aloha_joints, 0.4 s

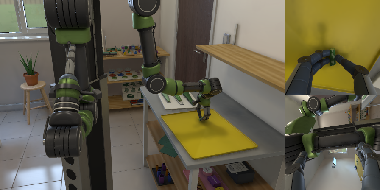R joints 54 -16 127 -2 111 1, 118 -263 1303, -57 81 14, -12 9 -99, 126, tips 0 -75 146, 12 74 147, -12 74 147. L joints 44 3 84 -39 -93 -81, 308 537 830, 0 0 -100, -80 60 0, 11, tips 0 15 145, 12 -14 146, -12 -13 146. Torso joints 742. Base. Camera 638 -775 1530, -45 80 -39, 87 49 0
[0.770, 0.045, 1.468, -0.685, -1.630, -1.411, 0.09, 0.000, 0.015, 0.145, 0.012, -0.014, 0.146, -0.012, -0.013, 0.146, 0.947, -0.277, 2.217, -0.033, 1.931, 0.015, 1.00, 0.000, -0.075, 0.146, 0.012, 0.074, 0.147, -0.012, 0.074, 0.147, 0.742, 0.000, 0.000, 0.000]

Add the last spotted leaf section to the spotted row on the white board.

[0.965, 0.095, 1.525, -0.677, -1.805, -1.365, 0.00, 0.000, 0.010, 0.143, 0.012, -0.011, 0.145, -0.012, -0.008, 0.145, 0.946, -0.278, 2.218, -0.034, 1.931, 0.014, 1.00, 0.000, -0.075, 0.146, 0.012, 0.074, 0.147, -0.012, 0.074, 0.147, 0.742, 0.000, 0.000, 0.000]
